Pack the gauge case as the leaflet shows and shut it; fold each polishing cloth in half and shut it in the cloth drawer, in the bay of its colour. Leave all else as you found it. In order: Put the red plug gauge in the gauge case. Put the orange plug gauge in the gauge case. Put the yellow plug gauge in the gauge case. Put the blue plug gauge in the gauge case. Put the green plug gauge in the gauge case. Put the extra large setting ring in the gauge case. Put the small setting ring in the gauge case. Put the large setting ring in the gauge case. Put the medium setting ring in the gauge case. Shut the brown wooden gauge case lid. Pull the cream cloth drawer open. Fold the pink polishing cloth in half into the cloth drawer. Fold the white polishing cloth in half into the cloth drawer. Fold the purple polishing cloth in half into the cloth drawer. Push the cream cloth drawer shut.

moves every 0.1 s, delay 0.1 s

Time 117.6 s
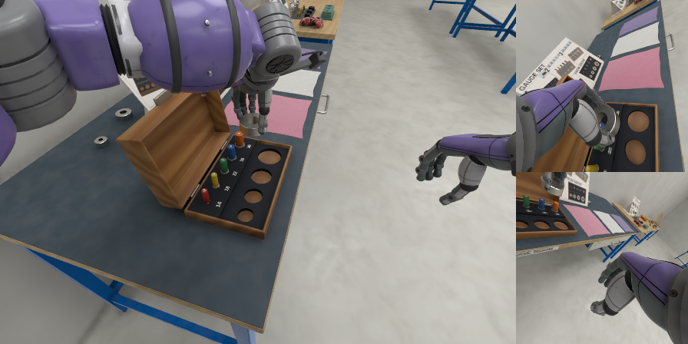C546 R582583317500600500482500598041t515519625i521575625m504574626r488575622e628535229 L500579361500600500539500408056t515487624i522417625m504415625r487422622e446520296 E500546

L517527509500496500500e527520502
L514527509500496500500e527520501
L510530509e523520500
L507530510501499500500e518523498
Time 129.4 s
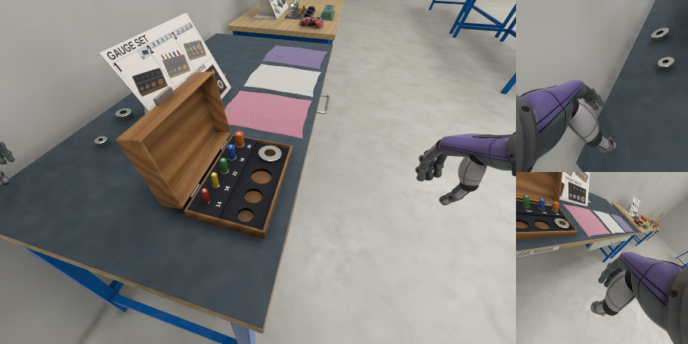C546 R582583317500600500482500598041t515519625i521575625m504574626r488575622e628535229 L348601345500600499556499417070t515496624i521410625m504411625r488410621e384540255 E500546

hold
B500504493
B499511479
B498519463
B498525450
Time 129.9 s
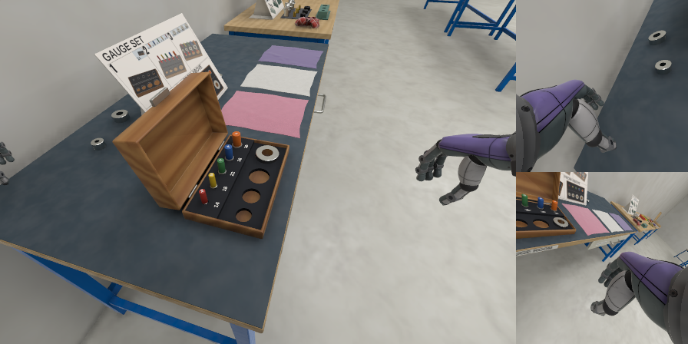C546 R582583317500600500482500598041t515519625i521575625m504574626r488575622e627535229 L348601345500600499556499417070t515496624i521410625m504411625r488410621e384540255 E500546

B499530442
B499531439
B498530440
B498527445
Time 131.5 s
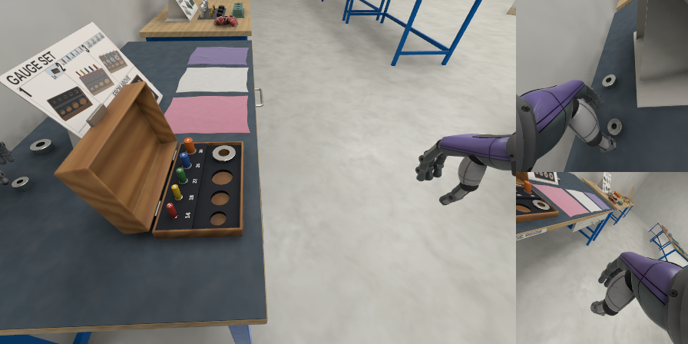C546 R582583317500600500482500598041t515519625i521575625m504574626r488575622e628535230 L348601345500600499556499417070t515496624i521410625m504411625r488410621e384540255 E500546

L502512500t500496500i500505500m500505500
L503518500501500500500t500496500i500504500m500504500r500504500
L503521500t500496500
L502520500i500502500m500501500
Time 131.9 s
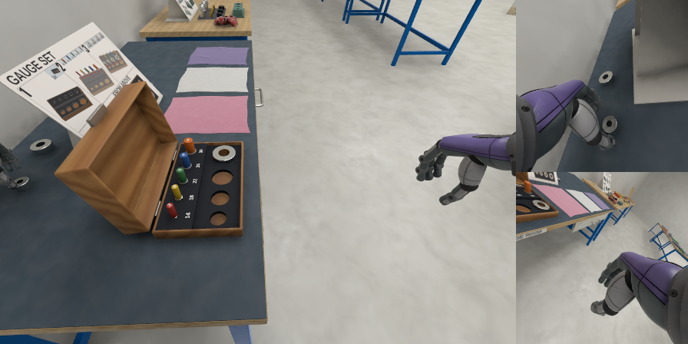C546 R582583317500600500482500598041t515519625i521575625m504574626r488575622e628535229 L349607345500600500556500417059t515491625i521417625m504417625r488417622e385542255 E500546

L501515500t500490500i500506500m500503500
L500510500t500499500i500501500m500501500
L500504500i500499500m500499500
hold
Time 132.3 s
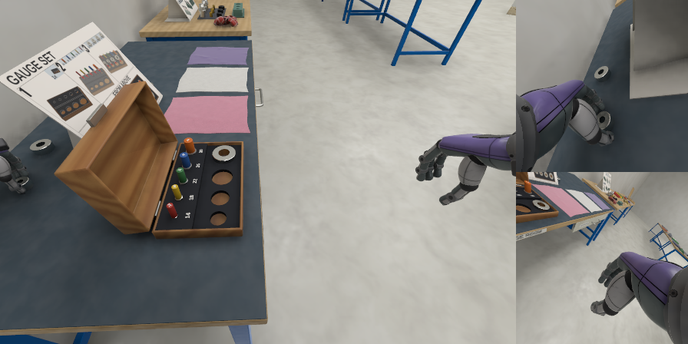C546 R582583317500600500482500598041t515519625i521575625m504574626r488575622e628535229 L349613345500600500556500417050t515485625i521420625m504420625r488418622e386545256 E500546

Lm500499500
hold
Lt500497500i500503500m500502500r500503500
Lt500495500i500505500m500505500r500505500
Li500505500r500505500
Lt500496500i500505500m500505500r500505500
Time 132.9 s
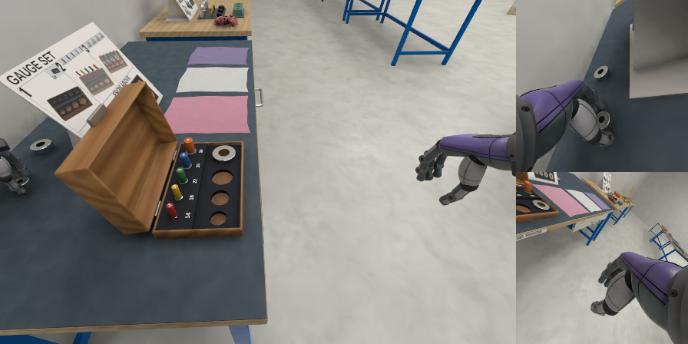C546 R582583317500600500482500598041t515519625i521575625m504574626r488575622e628535229 L349613345500600500556500417048t515485625i521422625m504421625r488421622e386545256 E500546

Lt500496500i500505500m500505500r500505500
Lt500496500i500505500m500505500r500505500
Lt500496500i500505500m500505500r500506500
Lt500496500i500505500m500505500r500505500
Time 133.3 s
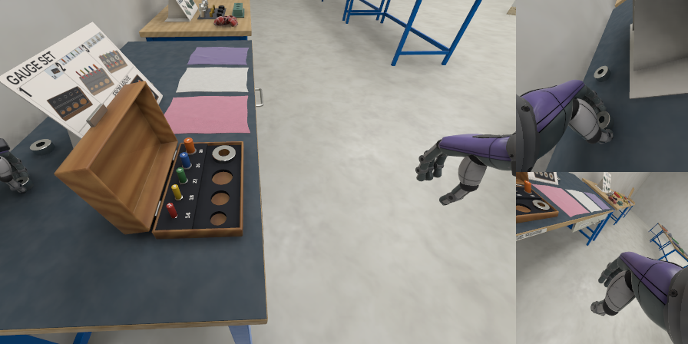C546 R582583317500600500482500598041t515519625i521575625m504574626r488575622e628535229 L349613345500600500556500417038t515480625i521428625m504427625r488427622e386545256 E500546

Lt500496500i500505500m500505500r500505500
Lt500495500i499500500m499500500r500506500
Lt500498500i500499500r500506500
Lt500492498i500505499m500502499r500503500
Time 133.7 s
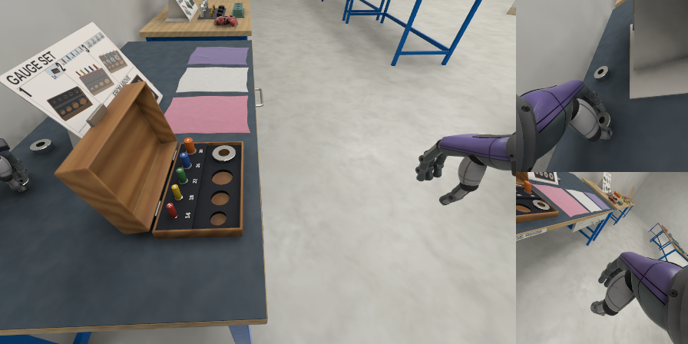C546 R582583317500600500482500598041t515519625i521575625m504574626r488575622e628535229 L349613345500600500556500417032t515477625i521430626m504430625r488434622e386545256 E500546

Lt501484496i500511498m500506499
Lt502477493i499514496m501508498
hold
Lt502478493i499514496m500508498r500502500
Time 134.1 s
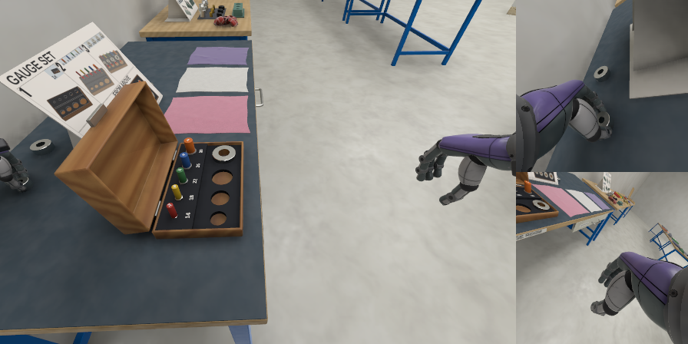C546 R582583317500600500482500598041t515519625i521575625m504574626r488575622e628535229 L349613345500600500556500417028t516475624i521432625m504431625r488436622e386545256 E500546

hold
hold
hold
hold
L500496500
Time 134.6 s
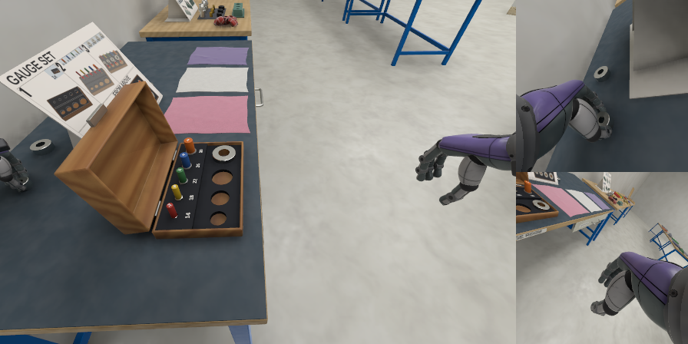C546 R582583317500600500482500598041t515519625i521575625m504574626r488575622e628535229 L349613345500600500556500417027t516474624i521432625m503431625r488438622e386545256 E500546

L500490500
L500480500
L501472498
L507468491
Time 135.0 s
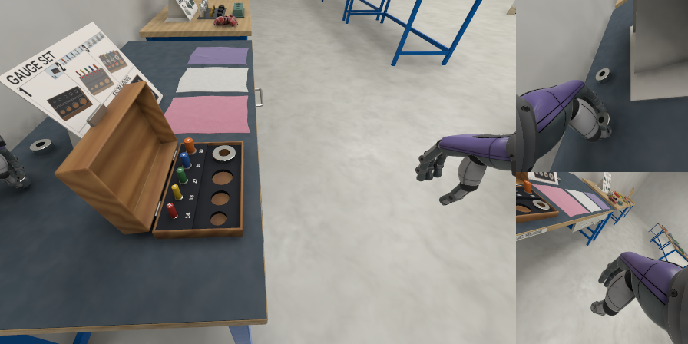C546 R582583317500600500482500598041t515519625i521575625m504574626r488575622e628535229 L349609345500600500556500417027t516474624i521432625m503431626r488438622e385543255 E500546

L513470484500501500500t501479494m501508497
L519473476
L523477471499502499500
L525479469499502499500
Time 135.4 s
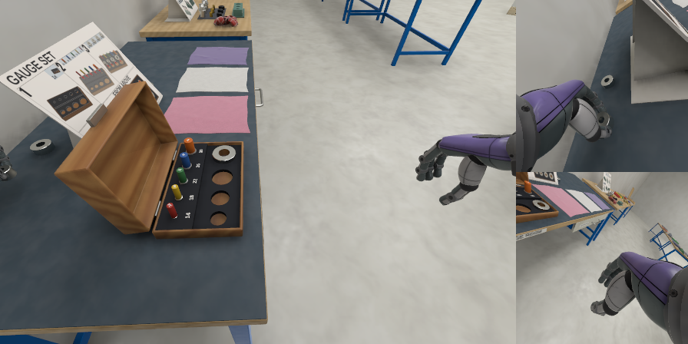C546 R582583317500600500482500598041t515519625i521575625m504574626r488575622e628535229 L354596338499600500555501417027t516474624i521432625m504431625r488438622e380538244 E500546

L526480470500502499500
L526481471500502499500
L525481471499502499500
L523483474499502500500
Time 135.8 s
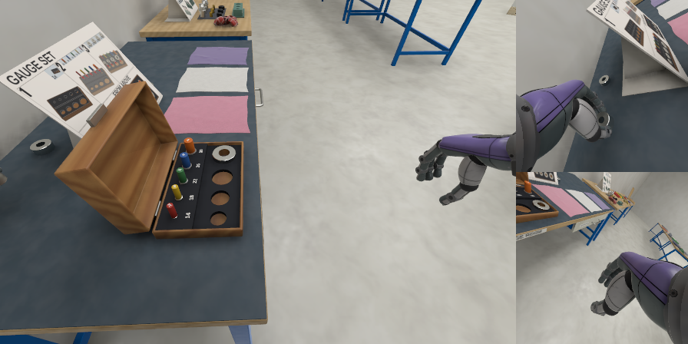C546 R582583317500600500482500598041t515519625i521575625m504574626r488575622e628535229 L365588326500600501553501415028t516474624i521432625m504431625r488438622e376533229 E500546

L520486478
L515489483499501499500
L508493490
L503497496500501499500
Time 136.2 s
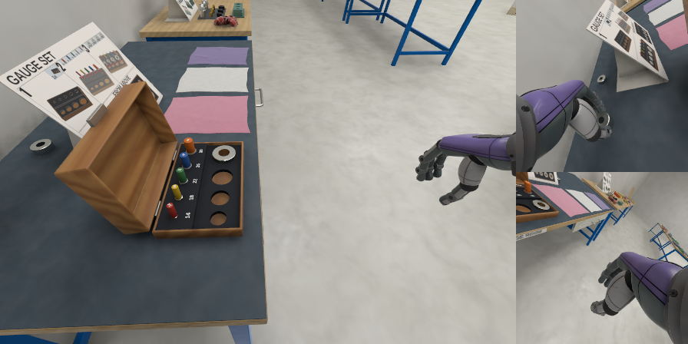C546 R582583317500600500482500598041t515519625i521575625m504574626r488575622e628535230 L374581316499600500551500414027t516474624i521432625m504431625r488438622e375530220 E500546

hold
hold
B500499501
B501496508
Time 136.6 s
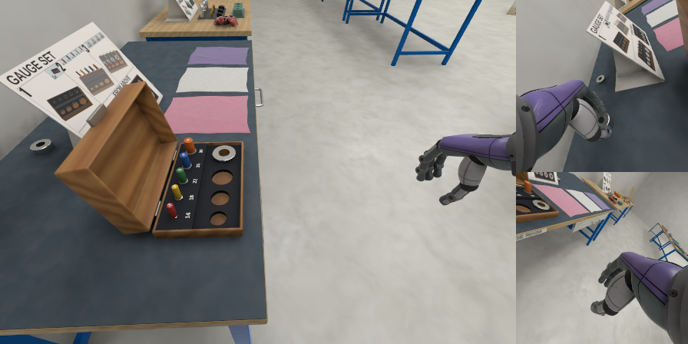C546 R582583317500600500482500598041t515519625i521575625m504574626r488575622e628535229 L375581315500600500551500414027t516474624i521432625m504431625r488438622e375530219 E500546

B502490520
L501499500 B503482534
B504475545
B505471555
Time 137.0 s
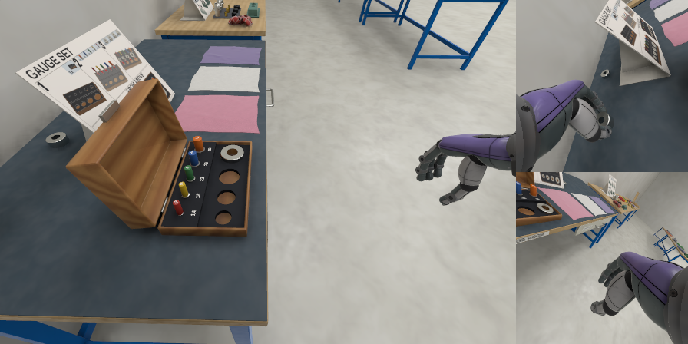C546 R582583317500600500482500598041t515519625i521575625m504574626r488575622e627535227 L375581315500600500551500414027t516474624i521432625m504431625r488438622e375530221 E500546

Lt500479494i500514496m501509497 B505469560
B506468562
B506468560
B505471554
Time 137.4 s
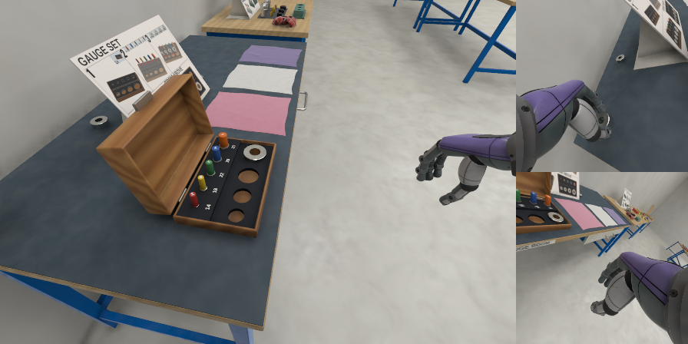C546 R582583317500600500482500598041t515519625i521575625m504574626r488575622e627536226 L375581315500600500551500414028t515475624i521433625m504431625r488438622e374530222 E500546

B504477544
B503483534
B501490519
hold
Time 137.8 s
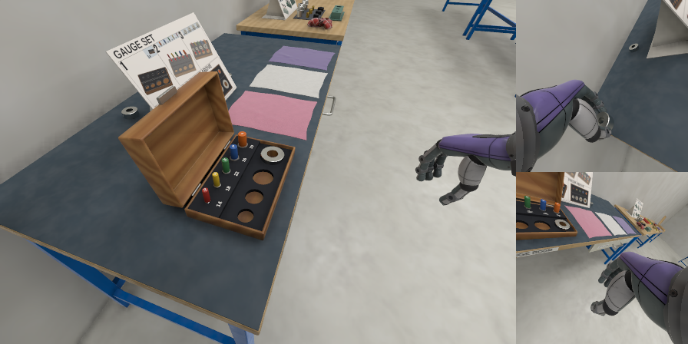C546 R582583317500600500482500598041t515519625i521575625m504574626r488575622e627536228 L375580315500600500551500414028t514475624i521433625m504431625r488438622e375530219 E500546

hold
Lt503478494
hold
hold
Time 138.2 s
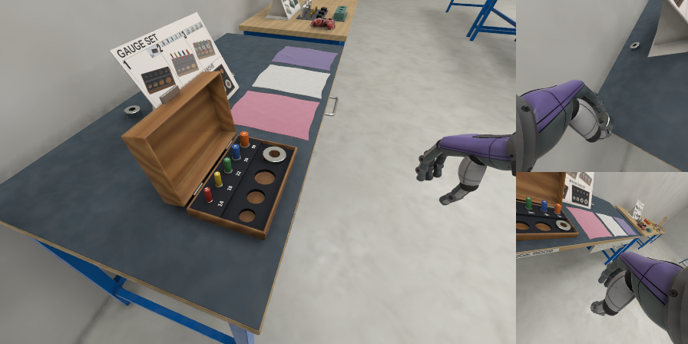C546 R582583317500600500482500598041t515519625i521575625m504574626r488575622e628535229 L375581315500600500551500414027t515475624i521433625m504431625r488438622e376530219 E500546

hold
hold
L503497502
L508494505
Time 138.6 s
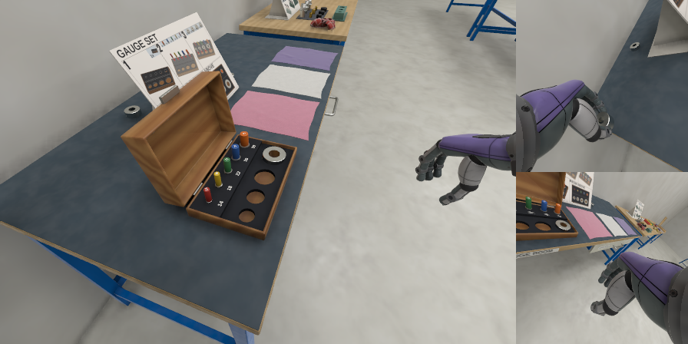C546 R582583317500600500482500598041t515519625i521575625m504574626r488575622e628535229 L375581315500600500551500414027t515475624i521433625m504431625r488438622e375530219 E500546

L516488509500501500500
L523484513
L529481517500502500500
L532478521
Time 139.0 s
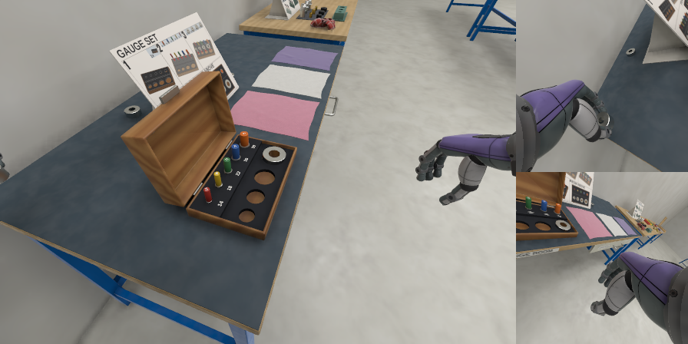C546 R582583317500600500482500598041t515519625i521575625m504574626r488575622e628535230 L383575320500600500550500413027t515475624i521433625m504431625r488438622e375531223 E500546

L533477522500502500500
L534477521500502500500
L533477520500502500500
L535477522500502500500
